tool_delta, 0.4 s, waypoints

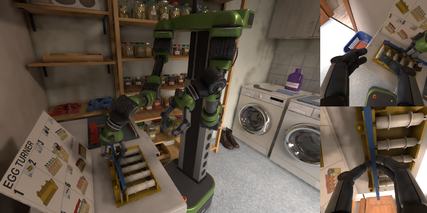R -181 454 526, 5 100 2, 91 -5 41, 6, tips 0 -11 145, 12 11 146, -12 12 146. L 41 278 474, -43 71 -55, -79 0 61, 29, tips 0 24 146, 12 -23 146, -12 -23 147. Base. Camera 1388, 1 37 93, 100 -2 0

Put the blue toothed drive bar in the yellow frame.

R501498512500500502494t500513494i500487495m500488495 L500500500500500500501t500500500i500500500m500501500 B500500500
